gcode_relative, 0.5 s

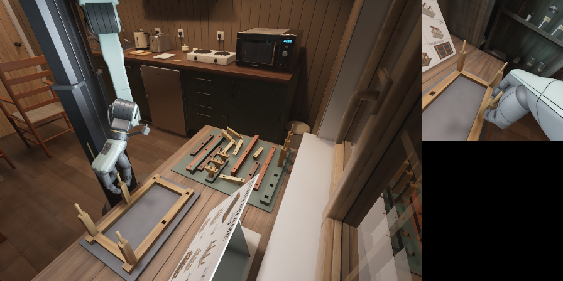R 210 -486 73, 13 -10 -99, -54 -84 2, 9, tips 19 36 148, 22 74 150, 8 54 76, -13 45 70. Base. Camera 533 -960 594, -1 82 -57, 100 1 -2

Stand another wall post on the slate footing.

G91 G1 X0.0 Y-0.1 Z16.2 A0.0 B0.0 C0.0 S25.4
M100 (thumb) -0.1 -9.9 0.0
M100 (index) -1.7 11.3 0.0
M100 (middle) 0.0 -1.3 11.3
M100 (ring) 0.0 1.6 8.1
